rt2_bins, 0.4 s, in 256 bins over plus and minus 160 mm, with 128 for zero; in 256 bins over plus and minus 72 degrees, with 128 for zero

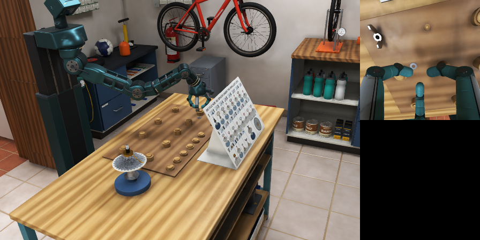R 572 368 74, 0 0 -100, -57 -82 0, 32, tips 0 -25 136, 21 12 137, -21 12 137. Base. Camera 1486 -1037 849, -53 72 -45, 82 57 -7

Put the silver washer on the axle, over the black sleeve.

0 118 143 115 128 128 129 199 128 128 128 128 128 128 128 128 128 128 128 128
